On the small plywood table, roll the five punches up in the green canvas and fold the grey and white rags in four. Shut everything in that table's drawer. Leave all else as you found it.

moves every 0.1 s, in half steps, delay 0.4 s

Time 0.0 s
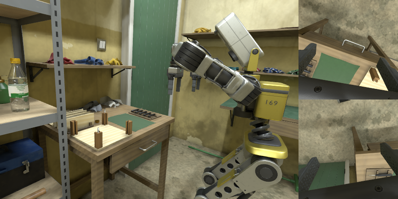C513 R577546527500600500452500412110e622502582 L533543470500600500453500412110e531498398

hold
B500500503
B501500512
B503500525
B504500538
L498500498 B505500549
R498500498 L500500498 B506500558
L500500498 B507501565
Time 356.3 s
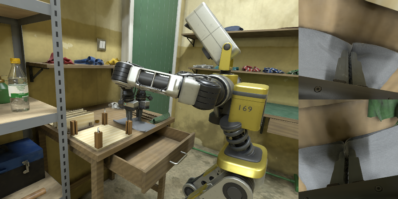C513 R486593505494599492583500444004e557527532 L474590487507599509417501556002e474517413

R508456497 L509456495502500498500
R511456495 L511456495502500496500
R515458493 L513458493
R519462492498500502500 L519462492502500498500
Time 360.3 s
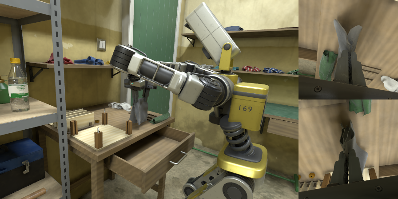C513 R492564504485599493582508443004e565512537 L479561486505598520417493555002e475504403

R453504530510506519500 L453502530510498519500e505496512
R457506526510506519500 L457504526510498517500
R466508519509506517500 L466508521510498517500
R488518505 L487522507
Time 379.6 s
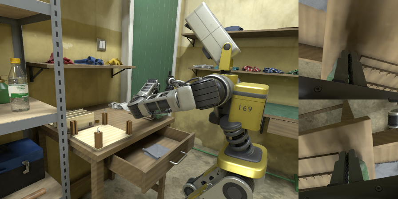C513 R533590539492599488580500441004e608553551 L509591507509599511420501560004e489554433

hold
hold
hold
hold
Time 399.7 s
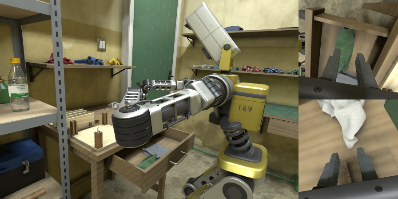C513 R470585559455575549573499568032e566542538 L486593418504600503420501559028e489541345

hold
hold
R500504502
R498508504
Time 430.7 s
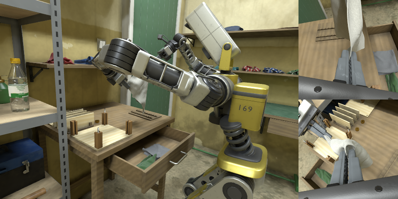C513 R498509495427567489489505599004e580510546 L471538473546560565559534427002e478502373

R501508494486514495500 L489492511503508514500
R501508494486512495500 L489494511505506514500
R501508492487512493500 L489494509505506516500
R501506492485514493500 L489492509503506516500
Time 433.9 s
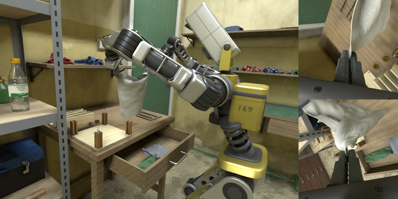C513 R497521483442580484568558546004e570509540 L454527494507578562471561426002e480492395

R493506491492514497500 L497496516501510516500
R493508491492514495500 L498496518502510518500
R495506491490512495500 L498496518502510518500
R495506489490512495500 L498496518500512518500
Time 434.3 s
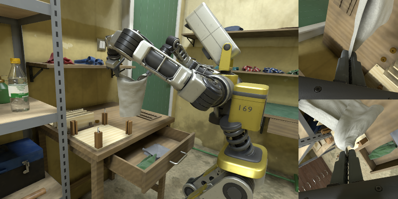C513 R496522481444581485574558534004e568509539 L453527498501578562456556430002e480491398

R493506489492512495500 L496498518500510518500
R493506491492512497500 L497498516501508516500
R495504493494510497500 L497498512501508514500
R496504496494508497500 L499496512501508512500
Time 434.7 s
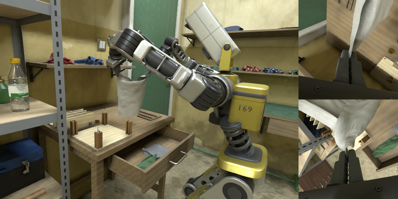C513 R495523479445582485578557524004e566509537 L453526501496578563446551433002e481491400

R496504496496506498500 L499498510501506510500
R498504496496506498500 L499500508499504508500
R498502496 L500500504500502504500
hold
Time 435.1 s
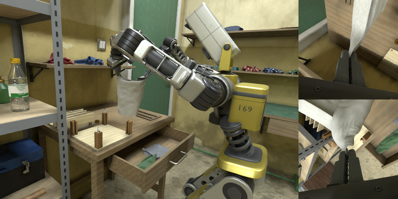C513 R494525477446583485582556514004e565509536 L452525505491577563436544437002e482491402

hold
hold
hold
hold
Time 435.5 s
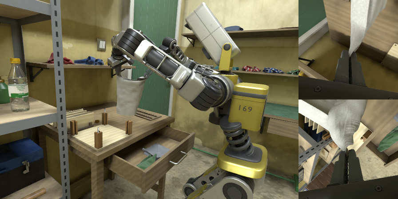C513 R493525476446583485583555510004e564509535 L452525506489576564432541439002e482490403

hold
hold
hold
hold
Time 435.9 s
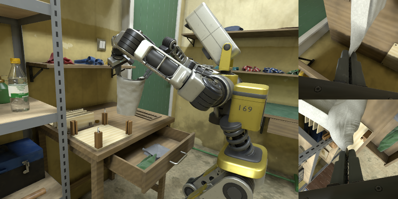C513 R493525476446583485583555510004e564509535 L452525506489576564432541439002e482491403

R502500500 L498500502
R502500498 L498500502500500502500
R504500498 L498500502
R504500496502498500500 L496500504
R506500497502496500500 L496500504
R507500495502496500500 L495500506502500502500
R507500495502496500500 L493500505
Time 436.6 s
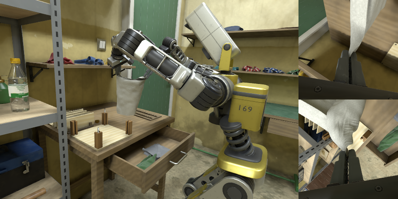C513 R493525476446583485583555510004e564509535 L452525506489576564432541439002e482491404

R507500495504496500500 L493502505
R507500495502496500500 L493500505502498502500
R507500495502496500500 L494500503
R507500495502496500500 L494498503
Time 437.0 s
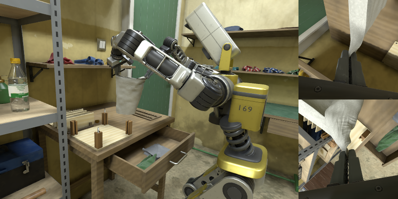C513 R495525475446583485582555514004e565509535 L451525507488576564432541439002e482491405

R506500497 L494500503
R504500496502498500500 L496500504
R504500496 L494500503502498502500
R504500496500498500500
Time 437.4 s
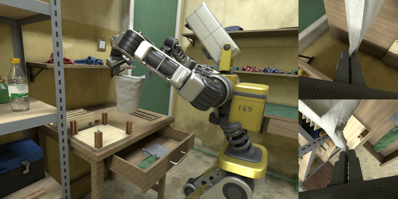C513 R496525474446583485581555517004e565509535 L449525508487575565432541439002e482491405

hold
hold
hold
hold
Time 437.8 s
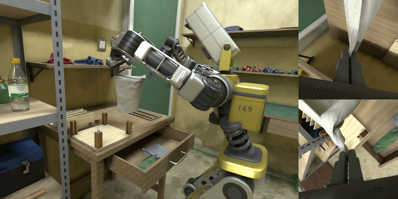C513 R497525474446583486581556518004e565508535 L449525509487575565432541439002e482492406

hold
hold
hold
hold
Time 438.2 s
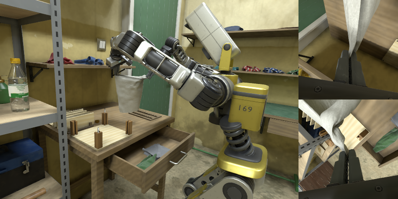C513 R497525474446583485581556519004e565509536 L449525509486575565432541439002e482492406

hold
hold
hold
hold
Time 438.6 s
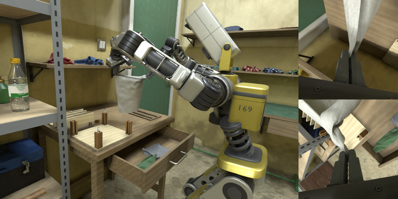C513 R497525474446583485581556519004e565509536 L449525509486575565432541439002e482492406

L498498500
R498500500 L500498498e504492496
R496500502 L502498496
hold
hold
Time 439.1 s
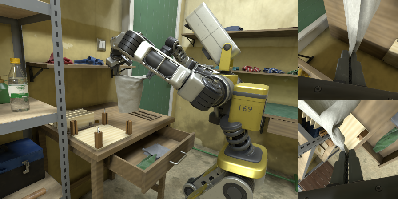C513 R497525474446583485581556518004e565509536 L449525509486575565432541439002e482491406

hold
hold
hold
hold
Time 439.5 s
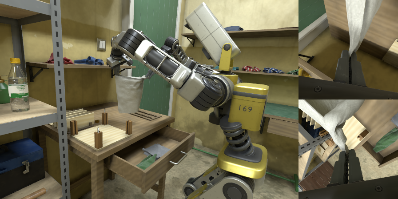C513 R496525474446583485581556519004e565509535 L449525508486575565432541439002e482490405

hold
hold
hold
hold
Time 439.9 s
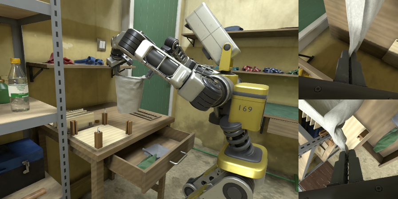C513 R496525474446583485581556518004e565509535 L449525508486575565432541439002e482490405

hold
hold
hold
hold
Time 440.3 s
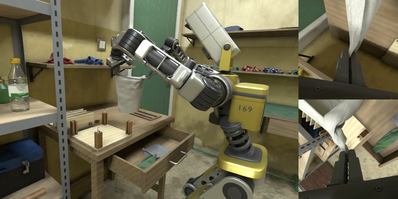C513 R496525474446583485581556518004e565509535 L449525508486575565432541439002e482490405

hold
hold
hold
hold
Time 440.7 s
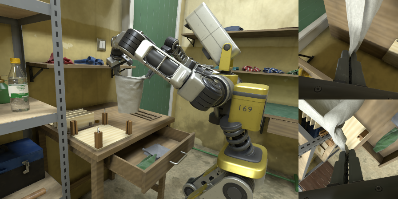C513 R496525474446583485581556518004e565509535 L449525508486575565432541439002e482490405

hold
hold
hold
hold
R500498502 L500500498
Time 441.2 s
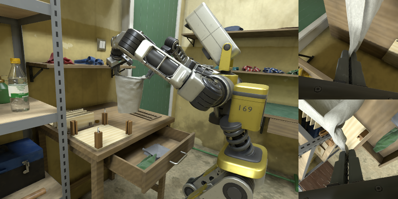C513 R496525474446583485581556518004e565509535 L449525508486575565432541439002e482490405

R502498504500502500500 L500500496500498498500
R503498506 L498498496501496494500
R503498508498502500500 L500498496499494494500
R503496512498504498500 L501498494499492492500
R505496514498506498500 L503498492499490492500
R505496514498506498500 L501496490501488490500
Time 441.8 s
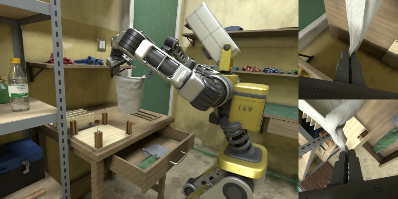C513 R496525475446583486581556518004e565509536 L449525507486575565434542438002e482490405

R507496517498504498500 L501496490501486488500
R504494518498506498500 L501496488499486486500
R504494518498506498500 L501496488499488486500
R506496519498506498500 L499494488499486486500
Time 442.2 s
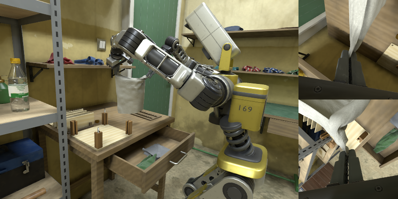C513 R497524478447584486583555514004e567509537 L450524506486576564441546433002e483489404

R506496519498506498500 L499496490499486486500
R506496519498506498500 L501496490499486488500
R505494516498506498500 L501496488499486488500
R507494517498506498500 L501496488501486488500
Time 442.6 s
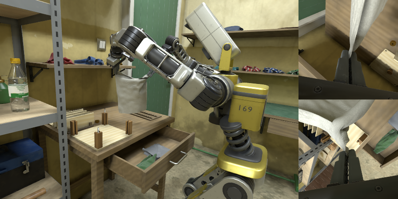C513 R498523482448584487584554510004e569508539 L450523503488577562454551428002e483489402

R506496519498506498500 L501496488501486486500
R506496519498506498500 L501496488499486486500
R504494518498506498500 L501494490499486488500
R504494518498506498500 L501496490499488488500
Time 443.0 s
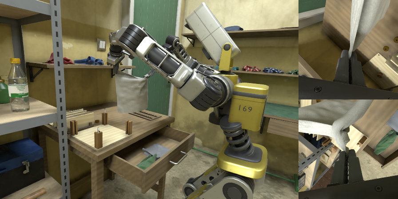C513 R500522486448585488585552505004e571508540 L450523501489578561466555423002e483488401

R506496519498506498500 L501496488499488486500
R506496519498506498500 L501496488499486486500
R506494519498506498500 L501496490501486488500
R506494519498506498500 L501496490501486488500e505490494
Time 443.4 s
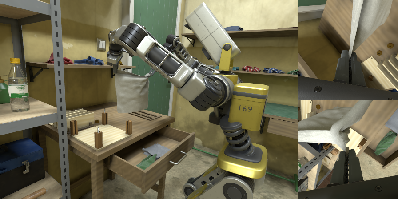C513 R501521490449586489586551501004e573508541 L450522499491580560480557421002e484487400

R505494516498506498500 L501496488499486486500
R505496516498506498500 L503494488499486486500
R506496519500506498500 L501496488499486488500
R506494519498506498500 L499496490499486488500
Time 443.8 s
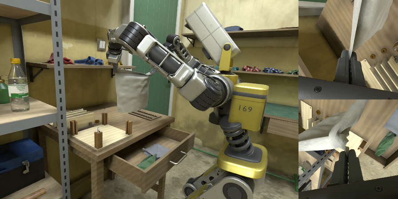C513 R502520494450586490587550496004e575508542 L450521496492580559494559419002e484486398

R506494519498506498500 L501496490499486486500
R505496516498506498500 L501496488499486486500
R501498516498506498500 L501496488499486488500
R499498516498508498500 L503496486499486490500
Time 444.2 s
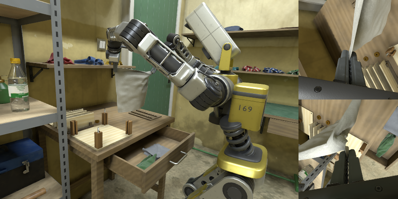C513 R503519497451587492587548492004e577508543 L451520494494581558508558419002e485485397

R497498516500508500500 L505498486497486490500
R495498516500508500500 L507500485495486489500
R493500515498508498500 L507500485495486489500
R493500515498508498500 L507498487497484490500e499502490
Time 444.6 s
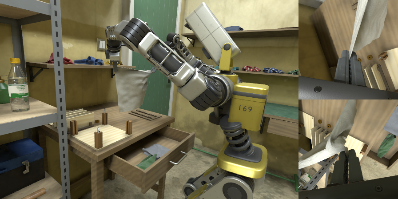C513 R503518501452587492587547487004e578507544 L451519491496582557522557421002e485484396

R493498513500508498500 L507500487497484490500
R491498513500508500500 L507500485495486488500
R491498513498506500500 L507498485495486488500
R493500515498506498500 L507498487497484490500
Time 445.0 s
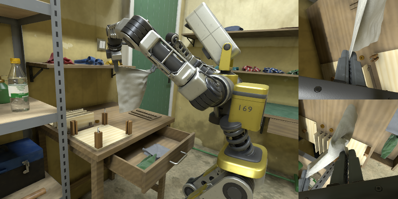C513 R502518504452588494587546481004e578507544 L453519488496584554535552422002e486483394

R493500513498508498500 L507500487497484490500
R491498513500508500500 L507500485495486489500
R491498513500508500500 L507498485495486489500e495504491
R493500513498508498500 L507498487495486489500
